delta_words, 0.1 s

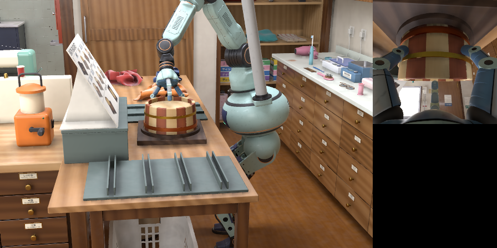R -71 527 1944, 7 79 -61, 91 -31 -29, 113, tips 0 -65 146, 57 32 146, -55 31 147. Base. Camera 633, 0 30 95, 100 0 0

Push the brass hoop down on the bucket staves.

R up 3 near 2 tipaway 0 close 15t500504501i492498501m500500500 B500500500
